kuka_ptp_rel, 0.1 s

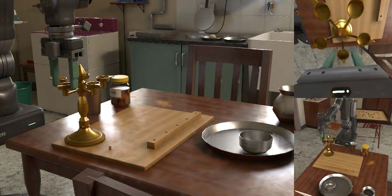R joints 5 29 80 0 71 -97, 543 -108 947, 0 0 -100, 100 4 0, 54. Torso joints 357. Base. Camera 1293 -809 1181, -55 79 -27, 83 56 -2

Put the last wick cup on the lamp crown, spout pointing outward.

PTP_REL {A1 0.09, A2 -0.81, A3 -1.49, A4 0.00, A5 2.29, A6 -0.09}
